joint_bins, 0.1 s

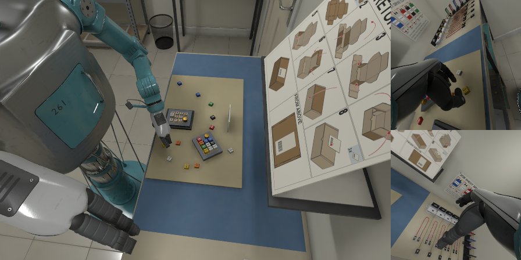R joints 126 54 -80 97 -92 97 -137, 472 -287 529, 0 0 -100, 100 0 0, 96, tips 15 -12 123, 21 106 124, 4 106 125. L joints 11 34 -43 125 24 -67 11, 337 96 46, 0 0 -100, -72 69 0, 10, tips 17 -29 106, 18 -65 108, 6 -44 74. Torso joints 405. Base. Camera 628 -307 818, -20 52 -83, 95 32 -3

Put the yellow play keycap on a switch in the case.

128 128 128 128 128 128 128 255 128 128 128 128 128 128 128 128 128 127 128 127 125 127 132 126 27 128 128 128 128 128 128 128 128 128 128 128 128 128
